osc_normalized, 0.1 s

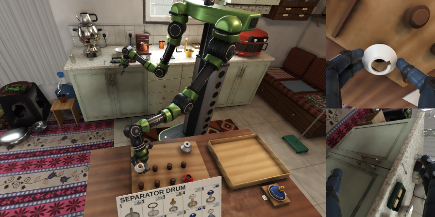R 445 -649 151, 50 -60 -62, 40 -47 79, 126, tips 0 -75 146, 12 74 147, -12 74 147. L 672 377 60, 8 2 -100, -26 97 -1, 52, tips 0 34 145, 12 -35 147, -12 -35 146. Base. Camera 862 849 902, -43 -64 -64, -86 51 6

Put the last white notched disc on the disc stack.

[-0.002, 0.000, 0.001, 0.000, 0.000, 0.000, -1.00, 0.000, 0.000, 0.000, 0.000, 0.000, 0.000, 0.000, 0.000, 0.000, -0.072, 0.058, 0.079, -0.008, -0.114, 0.171, 0.41, 0.000, 0.000, 0.000, 0.000, 0.000, 0.000, 0.000, 0.000, 0.000, 0.000, 0.000, 0.000]
